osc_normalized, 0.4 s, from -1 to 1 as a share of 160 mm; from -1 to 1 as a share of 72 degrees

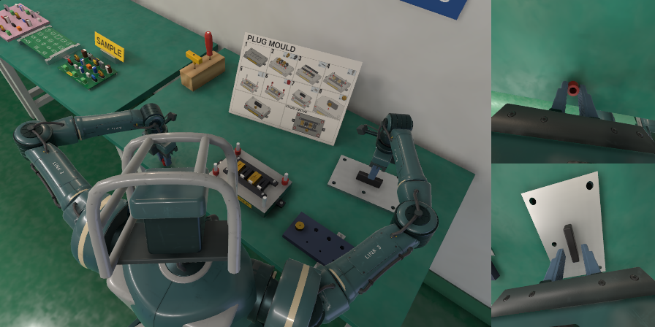R 592 -339 72, -1 -1 -100, 99 -11 -1, 32. L 408 321 21, 2 -1 -100, -29 -96 0, 20. Base. Camera -173 -188 944, 58 21 -79, 37 -93 2

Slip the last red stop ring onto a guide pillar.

[0.000, 0.000, 0.000, 0.000, 0.000, 0.000, 0.42, -0.026, -0.132, 0.434, 0.008, -0.004, 0.000, 1.00, 0.000, 0.000, 0.000]
